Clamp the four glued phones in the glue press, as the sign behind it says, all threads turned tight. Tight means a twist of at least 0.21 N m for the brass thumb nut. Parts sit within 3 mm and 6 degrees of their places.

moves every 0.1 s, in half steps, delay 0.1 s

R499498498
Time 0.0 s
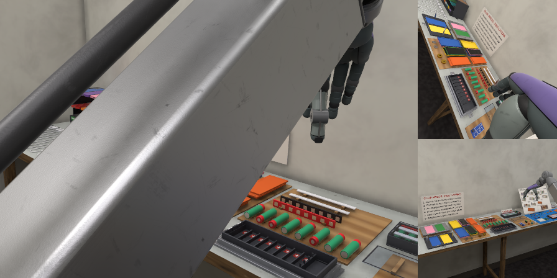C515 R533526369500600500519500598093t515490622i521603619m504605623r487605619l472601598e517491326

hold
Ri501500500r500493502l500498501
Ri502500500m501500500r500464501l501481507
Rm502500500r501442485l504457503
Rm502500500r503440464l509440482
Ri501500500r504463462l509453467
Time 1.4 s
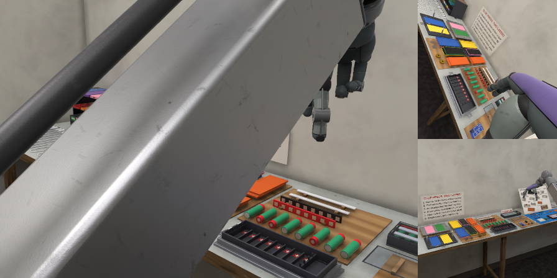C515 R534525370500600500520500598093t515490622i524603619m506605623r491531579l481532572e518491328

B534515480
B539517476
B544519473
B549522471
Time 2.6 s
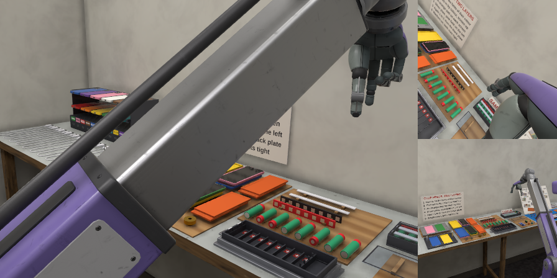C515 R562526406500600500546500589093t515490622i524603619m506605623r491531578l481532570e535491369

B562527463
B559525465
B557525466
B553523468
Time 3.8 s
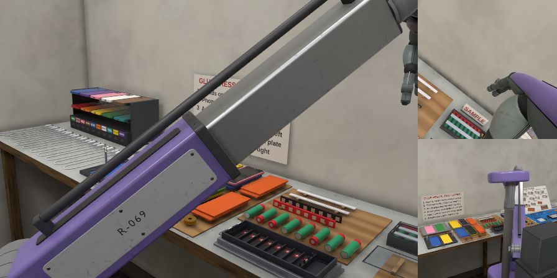C515 R597526431500600500567500574093t515490622i524603619m506605623r491531578l481532570e561491402

hold
hold
hold
hold
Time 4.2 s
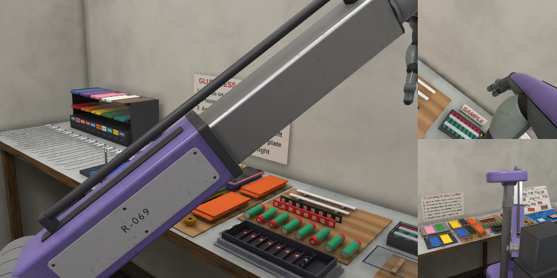C515 R598526431500600500568500574093t515490622i524603619m506605623r491531578l481532570e562491403

hold
hold
R499492498
R499484498e502486499
R497474499e499476503
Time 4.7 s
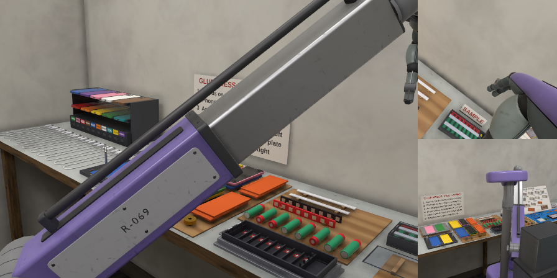C515 R598525431500600500568500574093t515490622i524603619m506605623r491531578l481532570e562490403

R498464501e500466500
R500458500e502460499
R499450498e502452499
R499442498e500444500
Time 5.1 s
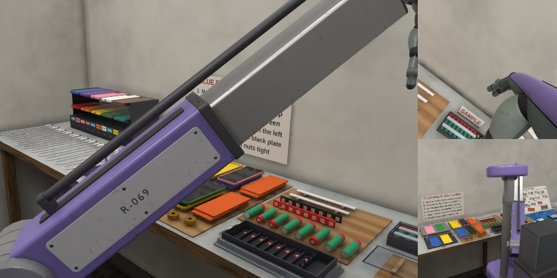C515 R598518431500600500568500574093t515490622i524603619m506605623r491531578l481532570e562484403

R497438499e500442500
R497450499e500452500
R497454499e500454500
R500452500e501454502
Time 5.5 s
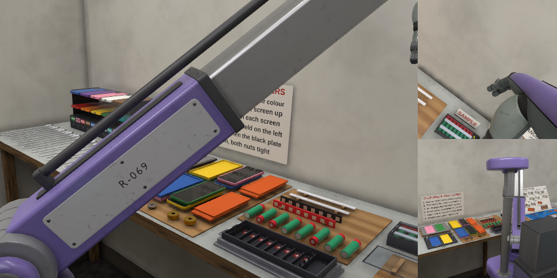C515 R598507431500600500568500574093t515490622i524603619m506605623r491531578l481532570e562473403

R500450500e502452499
R499452498e500452500
R499450498e500452500
R499454498e499454498
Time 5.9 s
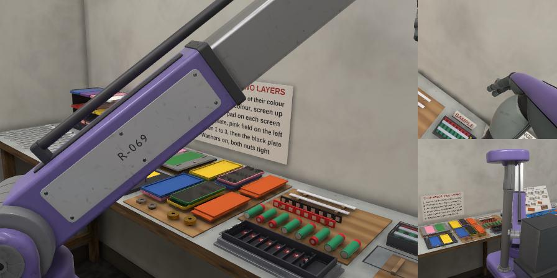C515 R598497431500600500568500574093t515490622i524603619m506605623r491531578l481532570e562463403

R497456499e500458500
R497454499e500456500
R497448499e500450500
R500448500e502450499
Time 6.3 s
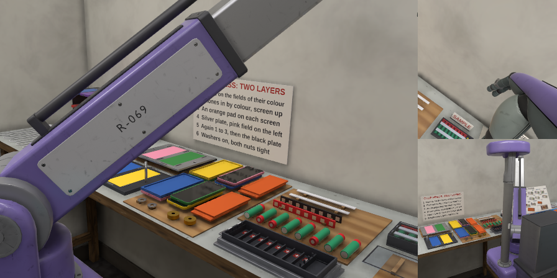C515 R598488431500600500568500574093t515490622i524603619m506605623r491531578l481532570e562454403

R500450500e501450502
R499452498e501452502
R497450499e500452500
R499450498e500452500
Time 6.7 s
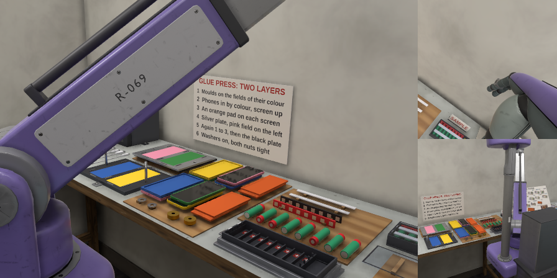C515 R598478431500600500568500574093t515490622i524603619m506605623r491531578l481532570e562444403

R499456498e501458502
R499458498e498458501
R497458499e500458500
R497454499e500456500
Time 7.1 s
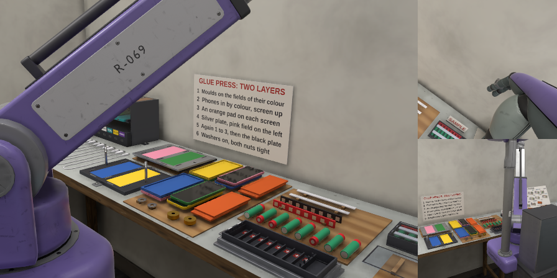C515 R598469431500600500568500574093t515490622i524603619m506605623r491531578l481532570e562435403

R497454499e500456500
R499458498e500458500
R500466500e500466500
R500476500e500476500
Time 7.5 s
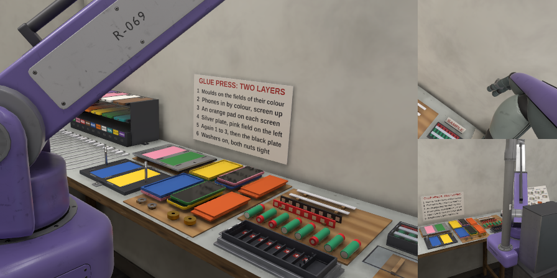C515 R598460431500600500568500574093t515490622i524603619m506605623r491531578l481532570e562426403

R497484499
hold
hold
hold
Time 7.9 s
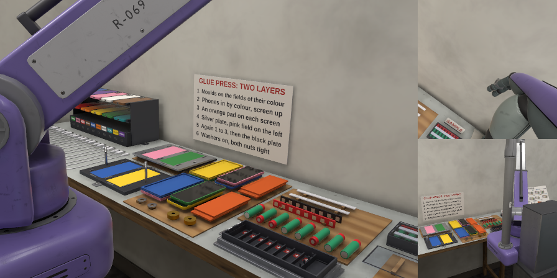C515 R598458431500600500568500574093t515490622i524603619m506605623r491531578l481532570e562423403

R476524529498500501500
R454550559
R441566576496500500500
R440564574
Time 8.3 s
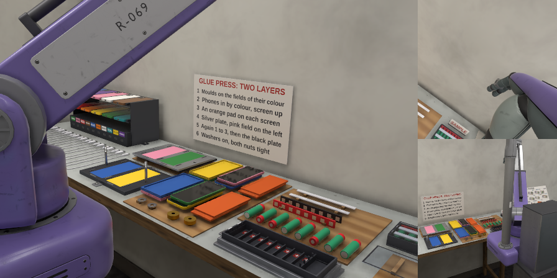C515 R592465438500600499568501574093t515490622i524603619m506605623r491531578l481532570e558428408

R440564574496500500500
R439564572
R440564574496498502500
R441564573
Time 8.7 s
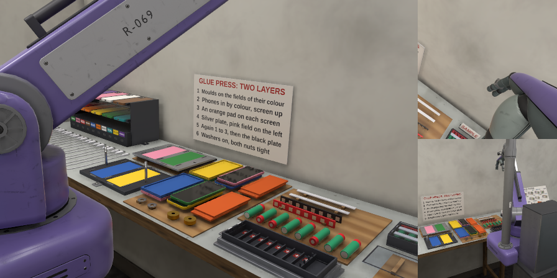C515 R580478453500600496568503573093t515490622i524603619m506605623r491531578l481532570e547440422

R441566573496500502500
R441564572
R439564572496500500500
R441564573
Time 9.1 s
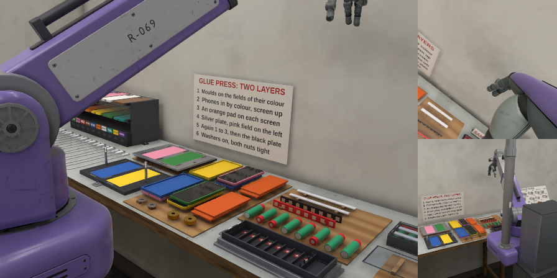C515 R568492468499600493568506573093t515490622i524603619m506605623r491531578l481532570e536452435

R441566573498498501500
R441564573498498501500
R441566572496500502500
R441564573496500502500
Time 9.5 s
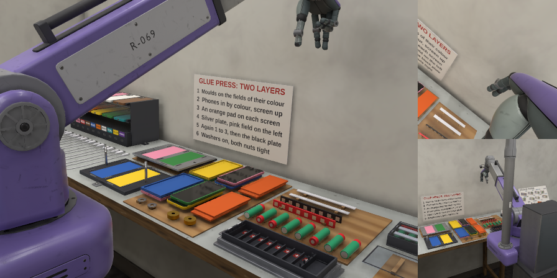C515 R556506484499600490567508574093t515490622i524603619m506605623r491531578l481532570e526463449

R441564573
R441564573498500501500
R441566572497500499500
R441566572496500500500
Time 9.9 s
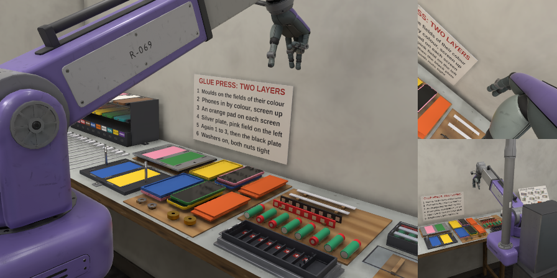C515 R545519499498599488567510573093t515490622i524603619m506605623r491531578l481532570e516474462

R441564572
R443564573498498501500
R442566571498498501500
R442568571496500502500
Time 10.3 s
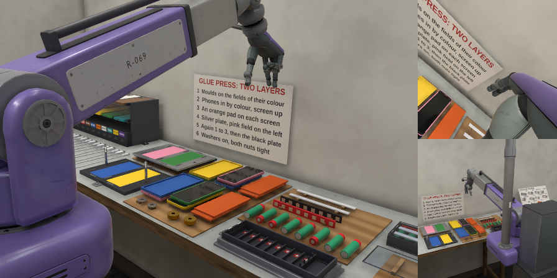C515 R533533514498599485567512573093t515490622i524603619m506605623r491531578l481532570e506486476

R442566571496500502500
R442566571
R442568571498500501500
R442570571498500501500
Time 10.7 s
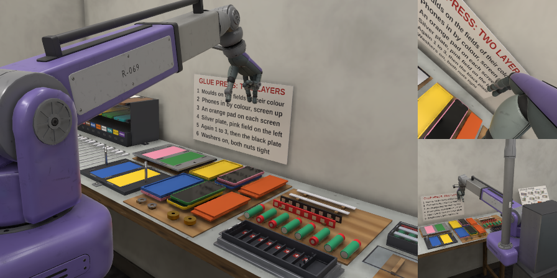C515 R521547529498598482567515573093t515490622i524603619m506605623r491531578l481532570e497497491

R444568570498500501500
R444568570498500501500
R445570567498500501500
R445570567496498502500
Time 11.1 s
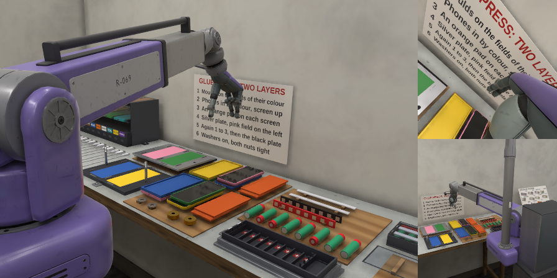C515 R510562543497598480567517572093t515490622i524603619m506605623r491531578l481532570e487509505

R445568567
R444568570498500501500
R443570568498500501500
R444570570498500501500
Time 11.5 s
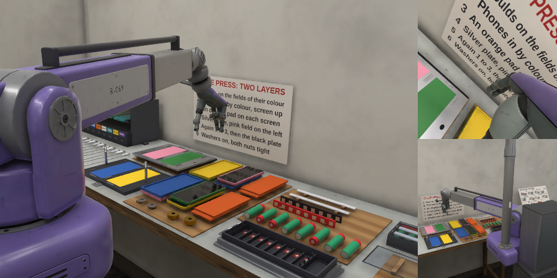C515 R498576558497597477566519572093t515490622i524603619m506605623r491531578l481532570e479521520

R448572564498500501500
R456570553498500501500
R473544532
R490516511
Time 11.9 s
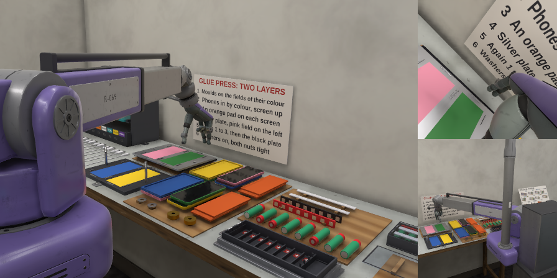C515 R489591570496597475566521572093t515490622i524603619m506605623r491531578l481532570e470533534

hold
hold
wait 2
R501496497
R502494495
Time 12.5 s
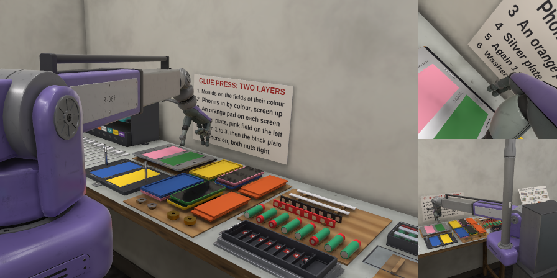C515 R488592571496597476566521572093t515490622i524603619m506605623r491531578l481532570e469536536

R502492495
hold
hold
hold
R497514499
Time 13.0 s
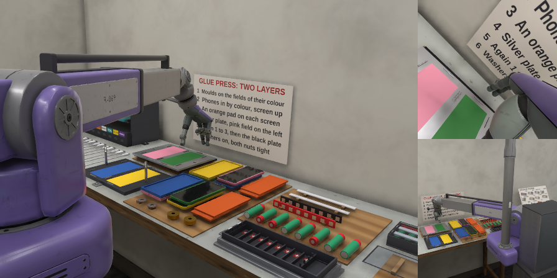C515 R488591570496597476566521572093t515490622i524603619m506605623r491531578l481532570e469535535

R495532498
R493542499
R492538497
R486522493500502500500
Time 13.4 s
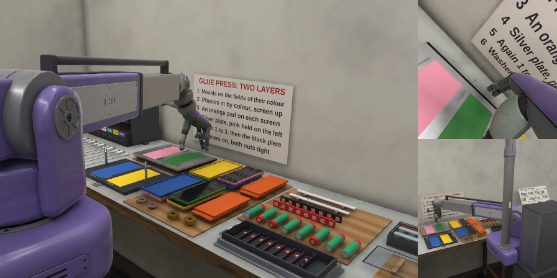C515 R487597571496597476566521572093t515490622i524603619m506605623r491531578l481532570e469540535

R479508488
R475500485
R475498483
R472498482m501496501
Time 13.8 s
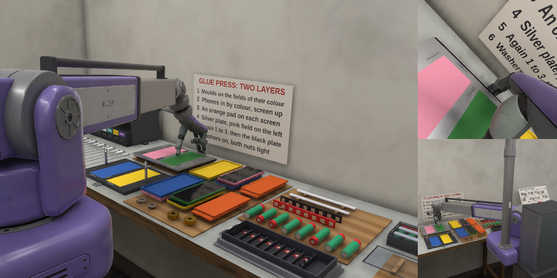C515 R484600569496597476567520571093t515490622i524606618m506609622r491531578l481532570e465543534

R470500483i500495502m501493502
R470502483m501491502
R473502484i501495502m501491502
R481502487m502490502
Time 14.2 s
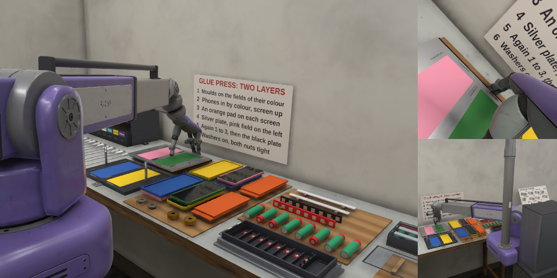C515 R479600567497597476567520572093t515490622i523605618m505610622r491531578l481532570e461542531

R490496493m502490502
R501476502i501497501
R503456503m501492501
R480456485i500501500m500499500
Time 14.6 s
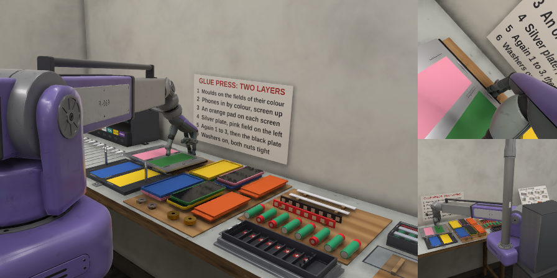C515 R477598566497597476567520572093t515490622i524601620m507602623r491531578l481532570e459541530

R449470462i499503499m499505499
R426486444
R418494437
R414498434m500502500
